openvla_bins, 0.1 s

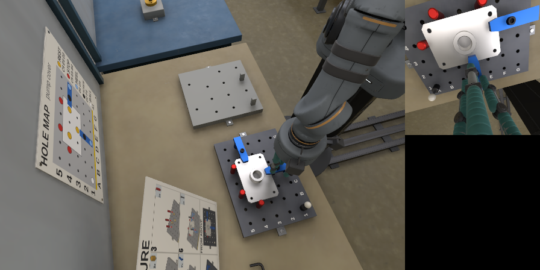R 225 95 688, 4 47 88, -68 -63 37, 29. Base. Camera 1606, -4 -47 -88

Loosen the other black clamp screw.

128 128 128 128 128 128 58 128 128 128
